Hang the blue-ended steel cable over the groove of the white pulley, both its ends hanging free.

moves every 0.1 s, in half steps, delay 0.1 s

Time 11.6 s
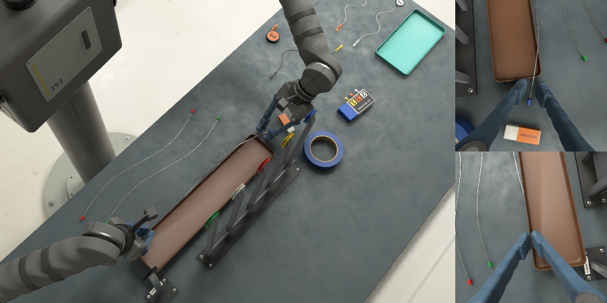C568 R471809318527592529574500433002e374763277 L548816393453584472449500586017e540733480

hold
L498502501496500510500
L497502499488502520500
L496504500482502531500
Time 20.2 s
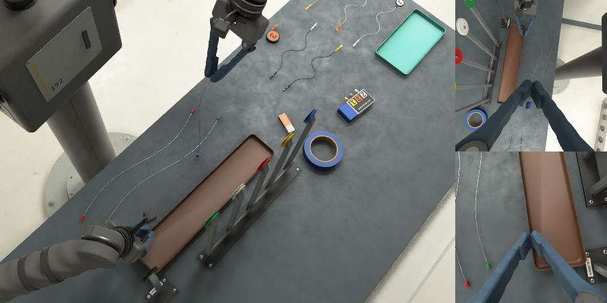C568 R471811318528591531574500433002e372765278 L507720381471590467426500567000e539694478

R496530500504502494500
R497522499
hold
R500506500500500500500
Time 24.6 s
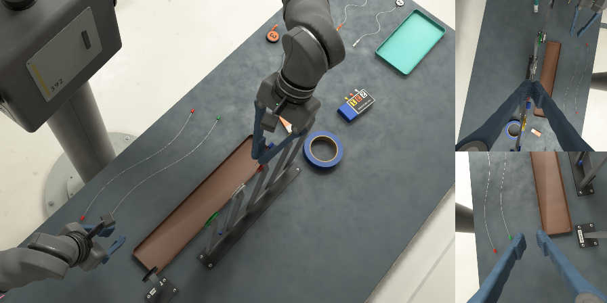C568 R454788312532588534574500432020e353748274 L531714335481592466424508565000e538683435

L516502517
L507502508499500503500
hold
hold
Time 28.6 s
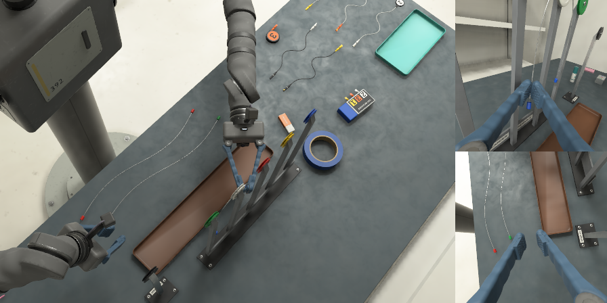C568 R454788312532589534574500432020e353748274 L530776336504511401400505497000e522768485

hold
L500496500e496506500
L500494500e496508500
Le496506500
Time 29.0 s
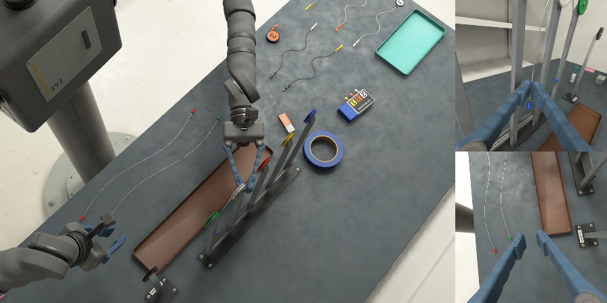C568 R454788312532589534574500432020e353748274 L530776336504510401400506497000e522769485

hold
hold
hold
hold
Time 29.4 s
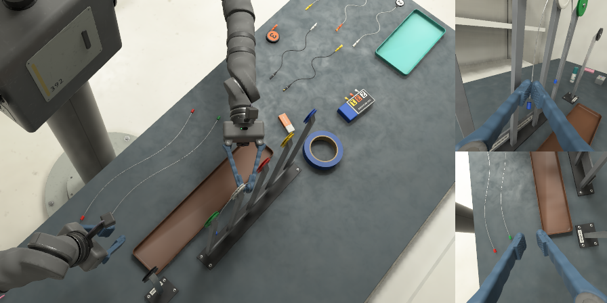C568 R454788312532589534574500432020e353748274 L530775336504511401400505497000e522769484

L500500500500500500527
hold
hold
hold
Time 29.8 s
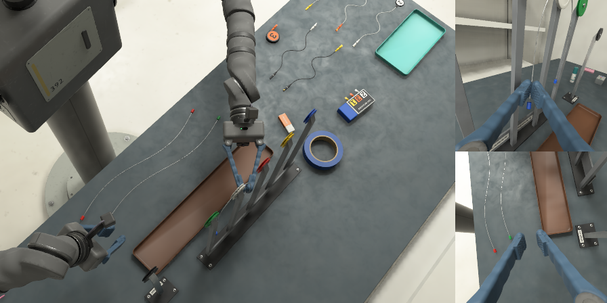C568 R454788312532589534574500432020e353748274 L530775336504511401400505497000e522769484

hold
hold
hold
hold
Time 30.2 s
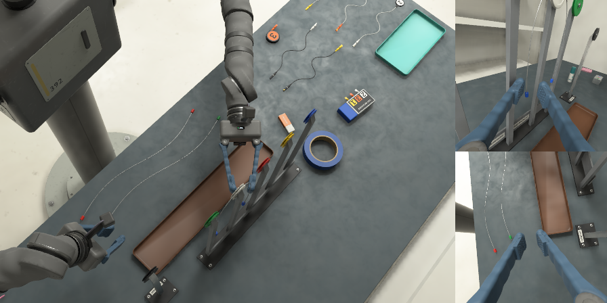C568 R454788312532588534574500432020e353748274 L528775337503511401400505498024e521770485

hold
hold
hold
L517498506
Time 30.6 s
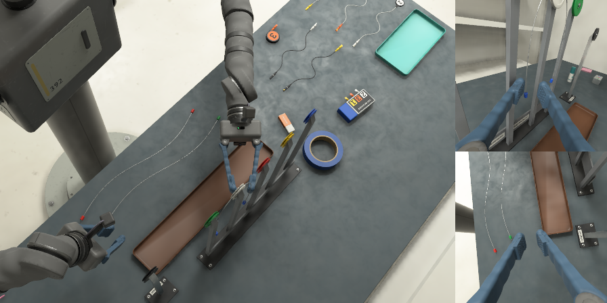C568 R454788312532589534574500432020e353748274 L528775337503511401400505498024e521770485

L517496517
L515494537
L506492553
L488488572
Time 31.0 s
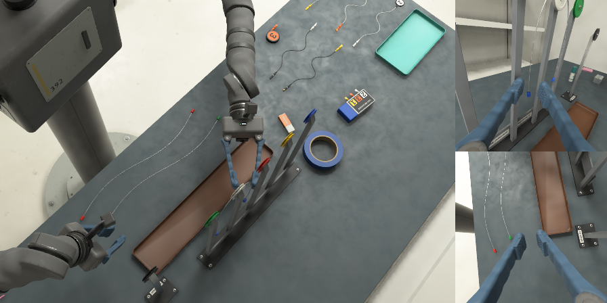C568 R454789312532588534574500432020e353748274 L530775340504511401400506497027e521768487

L475486583
L471484583
L468484577
L474486560
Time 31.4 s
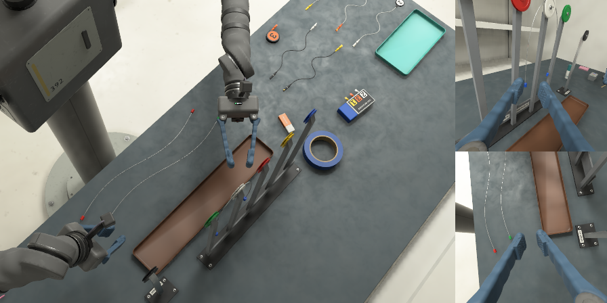C568 R454788312532588534574500432020e353748274 L526772354504511401400506497027e517763500

L481490544
L490494523
hold
L499498503
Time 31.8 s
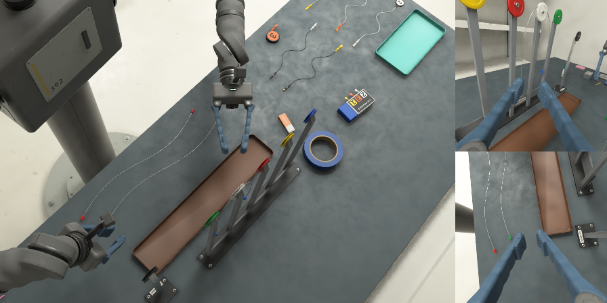C568 R454788312532588534574500432020e353748274 L523771360504511401400506497027e513758508

hold
hold
hold
hold
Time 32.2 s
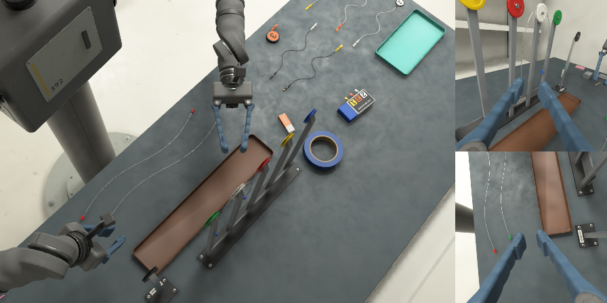C568 R454788312532589534574500432020e353748274 L523771361504511401400505497027e513758509

hold
hold
hold
hold
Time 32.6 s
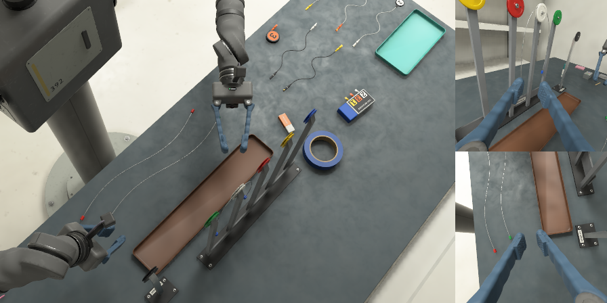C568 R454788312532589534574500432020e353748274 L523771361504511401400505497027e513758509

hold
hold
hold
hold
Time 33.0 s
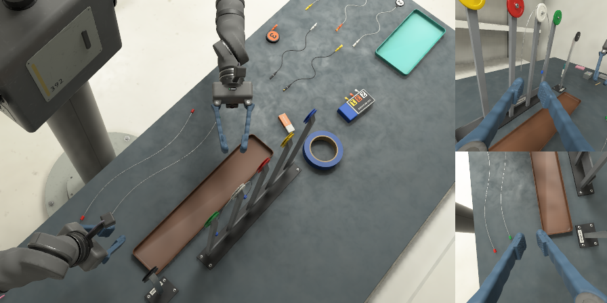C568 R454788312532589534574500432020e353748274 L523771361504511401400506497027e513758509

hold
hold
hold
hold
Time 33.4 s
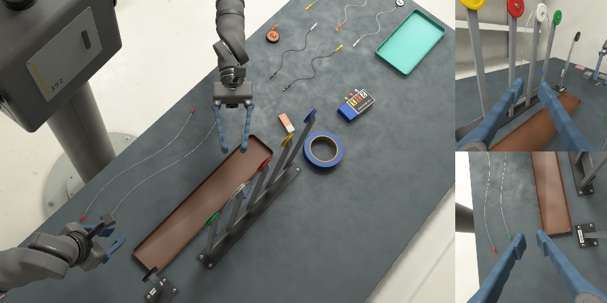C568 R454788312532589534574500432020e353748274 L523771361504511401400506497027e513758509

hold
hold
hold
hold
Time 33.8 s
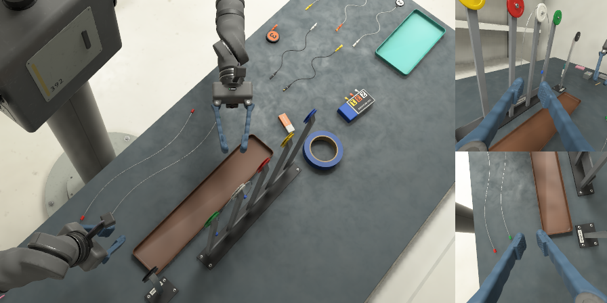C568 R454788312532589534574500432020e353748274 L523771361504511401400506497027e513758509

hold
hold
hold
hold
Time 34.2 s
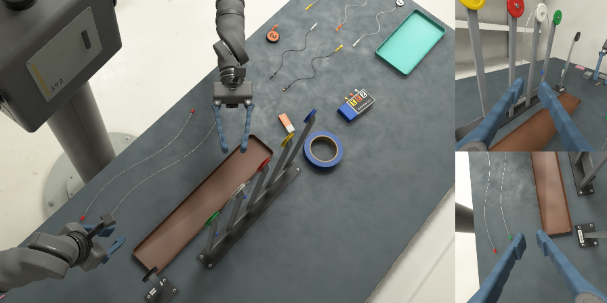C568 R454788312532589534574500432020e353748274 L523771361504511401400505497027e513758509

hold
hold
hold
hold
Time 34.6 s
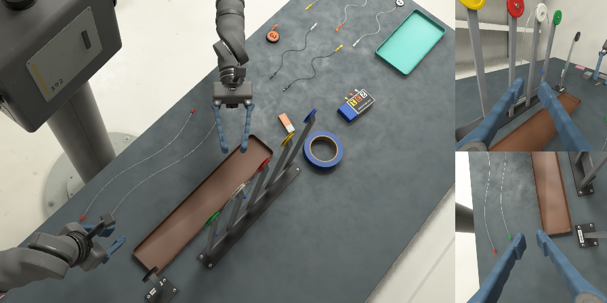C568 R454788312532589534574500432020e353748274 L523771361504511401400505497027e513758509

done
